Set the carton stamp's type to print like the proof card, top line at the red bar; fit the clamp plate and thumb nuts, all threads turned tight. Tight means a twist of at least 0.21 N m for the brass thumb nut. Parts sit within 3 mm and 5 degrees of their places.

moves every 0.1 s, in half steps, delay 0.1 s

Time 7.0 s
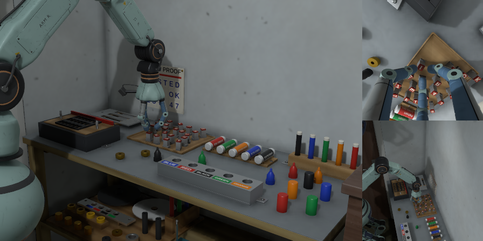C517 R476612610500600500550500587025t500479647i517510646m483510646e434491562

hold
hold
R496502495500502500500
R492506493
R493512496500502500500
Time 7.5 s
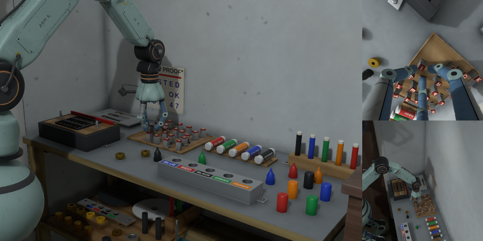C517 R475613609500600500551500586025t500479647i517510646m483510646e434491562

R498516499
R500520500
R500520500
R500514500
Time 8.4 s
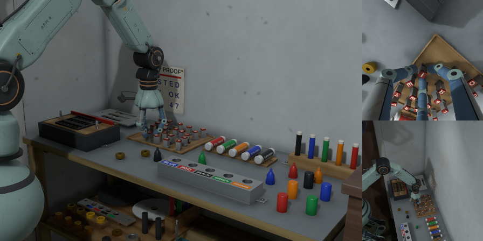C517 R475618609500600500551500586025t500479647i517510646m483510646e435493564

Rt500505500
Rt500505500i496498500m504498500
Rt500505500i501500500m499500500
Rt500501499i498499499m502499499
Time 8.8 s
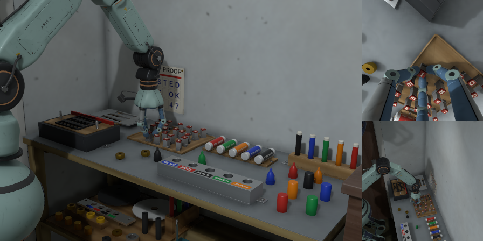C517 R475618609500600500551500586017t500485647i515508647m485508647e435493564

Rt500504497i493496496m507496496
Rt500507495i487493493m513493493
Rt500509495i485492492m515492492
Ri486493493m514493493
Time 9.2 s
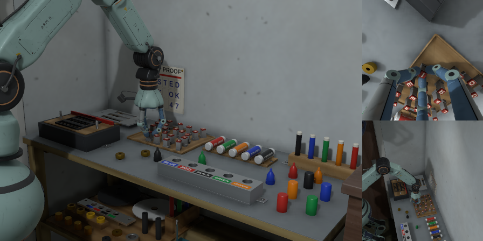C517 R475618609500600500551500586014t500487645i514507646m486507646e435493564

Rm514494493
Rt500508497i486494493
hold
R496496500500498500500
R482472499500486500500
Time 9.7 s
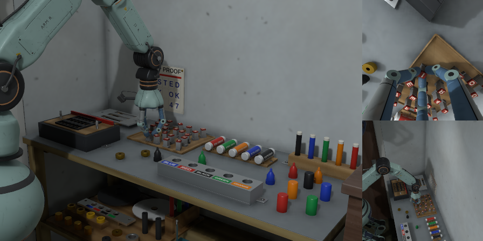C517 R475618609500600500551500586012t500487646i513507646m487507646e435493564

R465446500500470500500
R436426502502448501500
R410422502502428504500
R392446501502412504500
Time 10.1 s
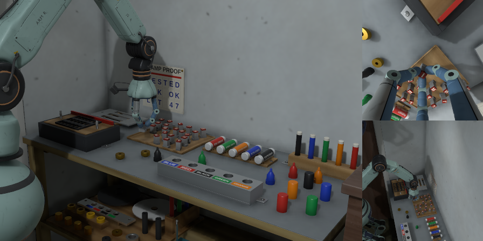C517 R467608609500600501531499595012t500488646i513507646m487507646e428486559

R381478501503402502500
R378496502503400502500
R383500501503404502500i485495493m515495493
R402500500503418502500
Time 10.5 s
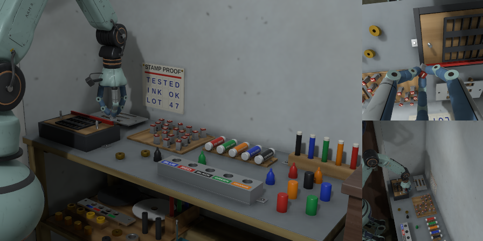C517 R442601609498600502462497592012t500488646i513507646m487507646e416477553

R426502500503436502500
R452502502503460502500
R477504500501482503500
hold
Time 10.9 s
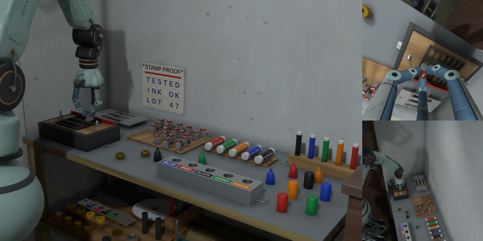C517 R425601609496600503423495564013t500488646i513508646m487508646e410474552

R500504500
R500502500502500501500
hold
R500500500500500500500
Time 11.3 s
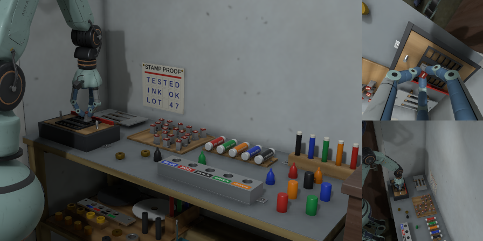C517 R424602609495600503422494562013t500488646i513508646m487508646e410474552

hold
Rt500506497i484495492m516495492
R500502500498500499500
R498506499497498498500
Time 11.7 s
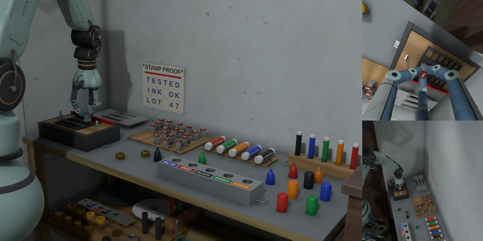C517 R424602609495600503422494562013t500488646i513508646m487508646e410474552

R497510501
R499510502
R500508500
R501508498
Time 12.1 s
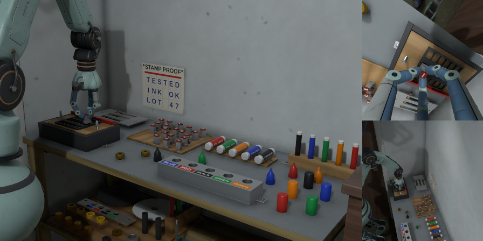C517 R424603609496600502421496561013t500488646i513508646m487508646e410475554

R500508500
R500506500
R500506500
R500506500
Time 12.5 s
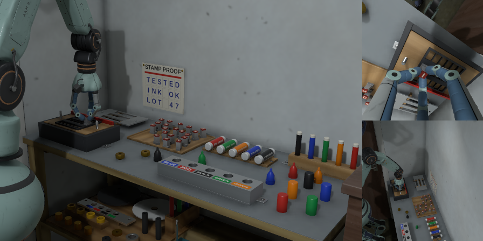C517 R424605609496600502421496561013t500488646i513508646m487508646e411476555

R500504500
hold
hold
Rt500503498i492497496m508498496
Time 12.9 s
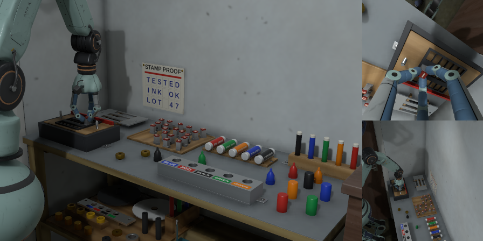C517 R424606609496600502421496561013t500488646i513508646m487508646e411476555

Rt500501500i499500500m501500500
Rt500498500i502501500m498501500
Rt500496500i503502500m497502500
Rt500495500i503502500m497502500
hold
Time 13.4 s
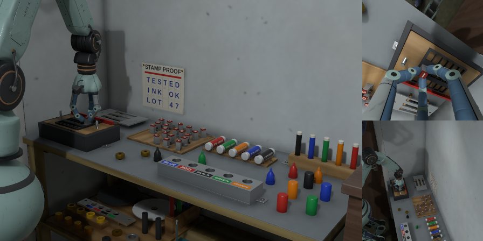C517 R424606609496600502421496561017t500486646i516509647m484509646e411476555

Rt500496500
hold
Rt500497501
hold
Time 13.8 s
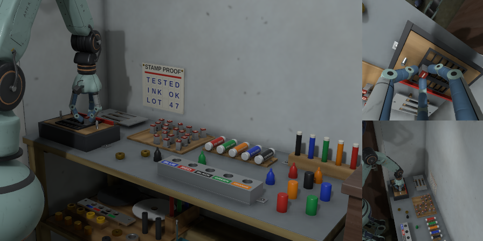C517 R424606609496600502421496561024t500481646i518511647m482510647e411476555

R500494500
R500486500
R500478500500502500500
R503472499
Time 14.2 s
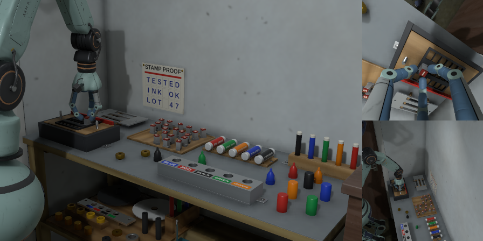C517 R424604609496600502421496561025t500479647i518511647m482511647e411476554

R515476502498510499500
R536488505498522499500
R560498508498536499500
R582500511498550499500
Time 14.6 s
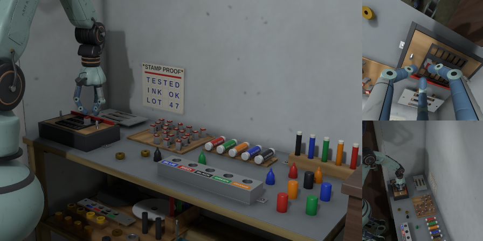C517 R430600610497600501429497570025t500479647i518511647m482511647e411475552

R600500513498562499500
R613502514498570499500
R621502516497576498500
R625502516497578498500
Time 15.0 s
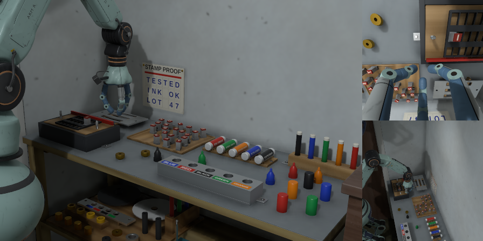C517 R452600613497600501471498596025t500479647i518511647m482511647e419479556

R625500516499578497500
R624500515499578497500
R615504515499572497500
R601510514499562497500
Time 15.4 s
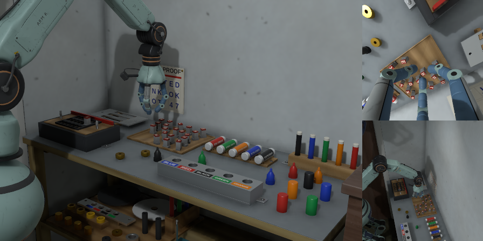C517 R479600616498600500528500596025t500479647i518511647m482511647e431488561

R582524511499550497500
R561544506499540497500
R537552504499524497500
R517548503501510498500
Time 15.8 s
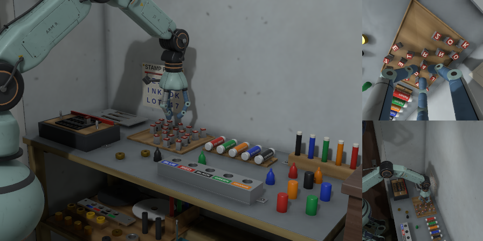C517 R496607618499600500560501580025t500479647i518511647m482511647e441500565

R503532502501502498500
R500514500
hold
hold
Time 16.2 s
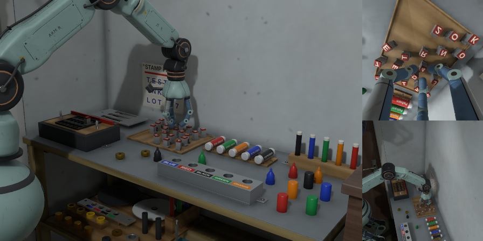C517 R497612618500600500562500579025t500479647i518511647m482511647e444504567

R501510503
R501522503
R501524503
R502520501
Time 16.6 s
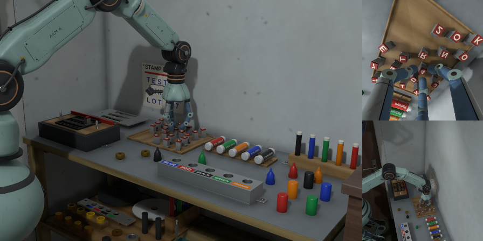C517 R497615619500600500562500579025t500479647i518511647m482511647e445506568

R500514500
hold
R500502500
Rt500505500i496497500m504497500
hold
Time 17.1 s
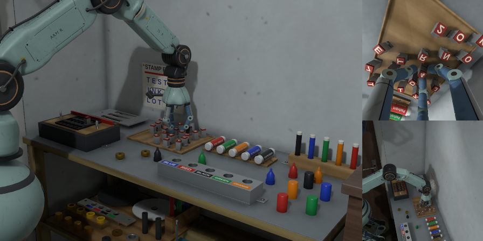C517 R497618619500600500562500579025t500479647i518511647m482511647e445507569

Rt500505500i495497500m504497500
Rt500505500i495497500m505497500
Rt500501499i499499499m501500499
Rt500504497i494496496m506497496
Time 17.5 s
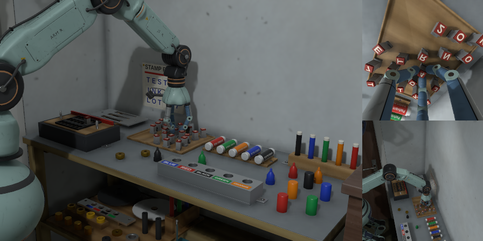C517 R497618619500600500562500579016t500484647i514508647m486508647e445507569

Rt500508495i489494493m511494493
Rt500511495i485492492m514492492
hold
hold
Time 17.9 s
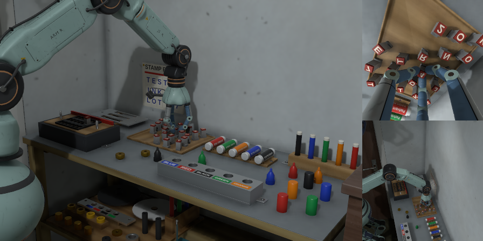C517 R497618619500600500562500579014t500485646i513507646m487507646e445507569

R487474499500492500500
R468444499500484500500
R444418497500474500500
R421410495499462502500
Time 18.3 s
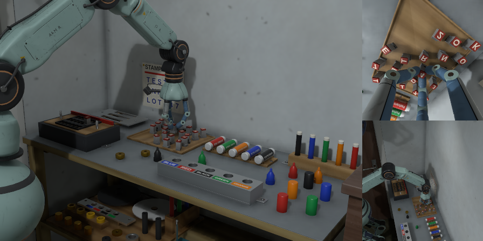C517 R494612619500600500557500582014t500486646i513507646m487507646e442502567

R398428495499452502500
R380456494499444502500
R369480494499438502500
R358494492499432502500
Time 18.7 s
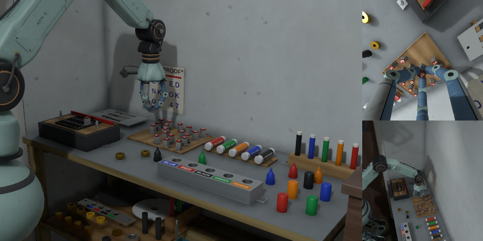C517 R473597617500600500526500597014t500486646i513507646m487507646e428487561

R352500491499428502500
R354500492498430503500
R356500491498432503500
R362500493501434503500
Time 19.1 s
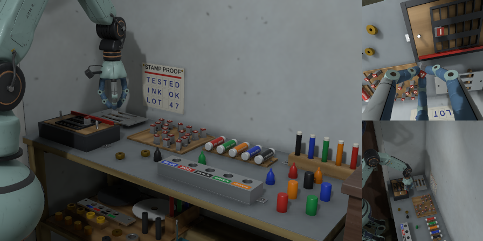C517 R441596616500600499474501597014t500486646i513507646m487507646e415478556

R373500494501440503500
R389502495500448504500
R410504495500456504500
R430508496501466503500
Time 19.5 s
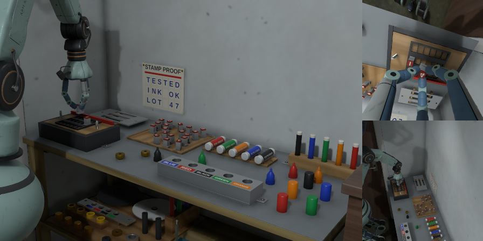C517 R414596614500600499435500576014t500486646i513507646m487507646e406474553

R459520499499480502500
R481530500499492502500
R495530501
R500524500i486493492m514494493
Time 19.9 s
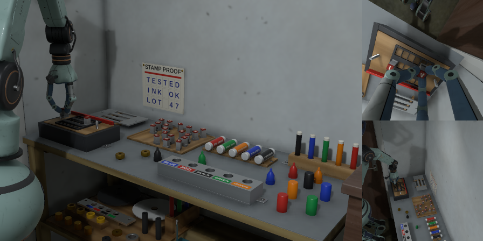C517 R404600613499600499423500563014t500486646i513507646m487507646e403474555

R500514500
hold
R500500500
hold
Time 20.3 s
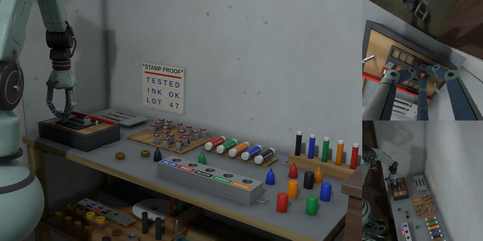C517 R404604613499600499423499563014t500486646i513507646m487508646e403476558

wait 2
R501502498
hold
R500504500
R500506500t500509496i485494492
R500508500
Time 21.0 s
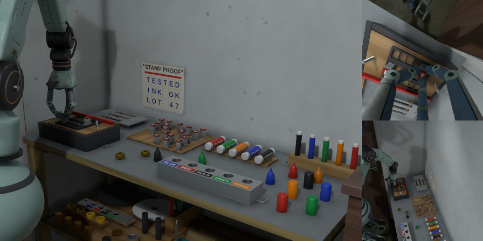C517 R404604613498600499423499564014t500486646i513507646m487508646e403476558

R500508500
R500498500
hold
hold
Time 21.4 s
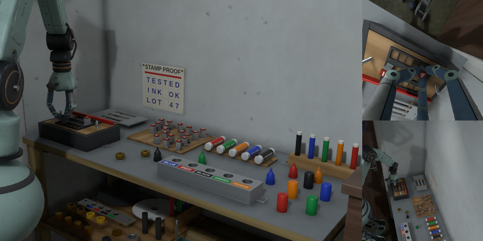C517 R404605613498600499423499564014t500486646i513508646m487508646e403476558

hold
hold
hold
R498498499500498500500
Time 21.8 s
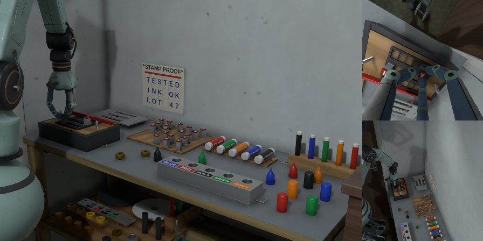C517 R404605613498600499423499564014t500486646i513508646m487508646e403476558

R498496499501498498500
R498496499501498498500
hold
R500502500
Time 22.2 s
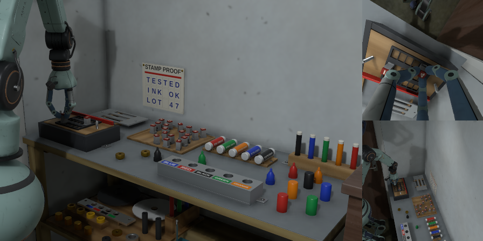C517 R404604613499600499422500563014t500486646i513508646m487508646e403475557

R500506500
R500508500
R500508500
R501506498
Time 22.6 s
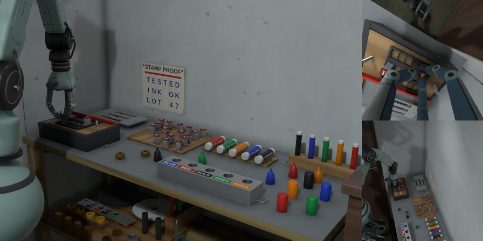C517 R404605613499600500422500562014t500486646i513508646m487508646e403476558

hold
R500500500
hold
hold
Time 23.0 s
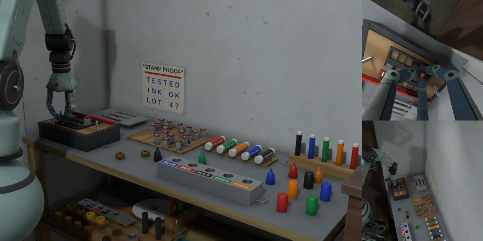C517 R404606613499600499422500562014t500486646i513508646m487508646e403476559

Rt500505498i491496495m509496496
Rt500501499i498499499m502499499
Rt500498500i501501500m499501500
Rt500496500i503502500m497502500
Rt500496500i503502500m497502500
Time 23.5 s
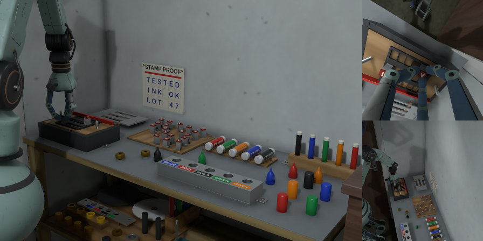C517 R404606613499600499422500562017t500484646i515509647m485509646e403476559

hold
Rt500498500i502501500
Rt500498500
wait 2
R500496500m499500500
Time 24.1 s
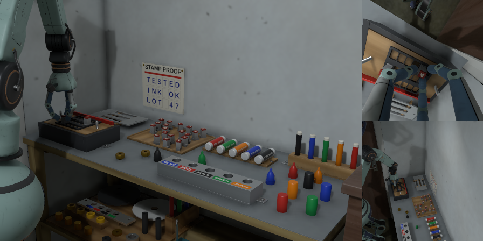C517 R404606613499600499422500562025t500480646i518511647m482510646e403476559

R500488500
R500480500
R503474499500502500500
R514476499500510500500
